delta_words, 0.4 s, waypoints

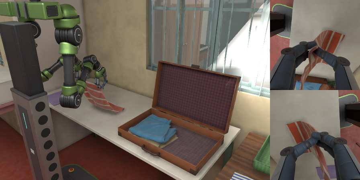R -262 641 1575, 2 100 3, -77 3 -63, 0, tips 0 -3 140, 12 0 142, -12 9 146. L -463 642 1748, 3 100 2, 51 -3 86, 0, tips 0 4 141, 12 -5 144, -12 -8 144. Base. Camera 1699, -1 39 92, 100 2 0

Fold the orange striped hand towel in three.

R up 34 tipaway 0t500519487i500487493m500477488 L up 34 tipaway 0t500479486i500517491m500520490 B500500500
